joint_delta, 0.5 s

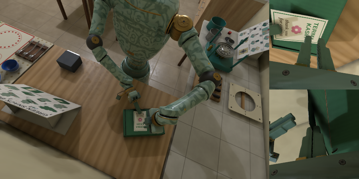R joints 78 -15 -119 65 131 42 -150, 502 281 856, 55 82 -16, -14 -10 -99, 0. L joints 81 59 -72 87 116 -94 0, 559 348 904, 13 -21 -97, 82 58 -1, 12. Torso joints 279. Base. Camera 747 296 1587, -44 -14 -89, -52 85 12

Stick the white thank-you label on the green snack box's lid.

R495498499493494498505499 L446454497453431569465500 B500500500
